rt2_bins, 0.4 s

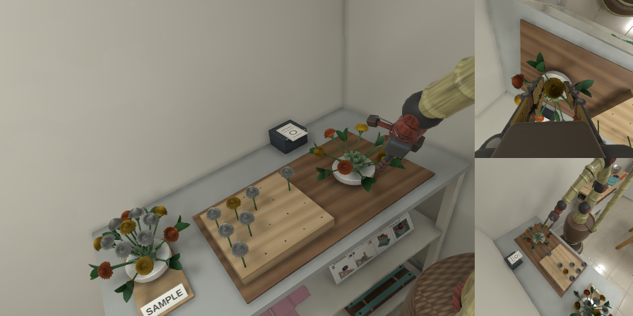R 465 -9 145, 50 -7 -86, -56 73 -39, 44. Base. Camera -161 455 761, 81 -5 -59, -21 -96 -20

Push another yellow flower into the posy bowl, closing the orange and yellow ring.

0 132 130 124 128 128 128 189 128 128 128
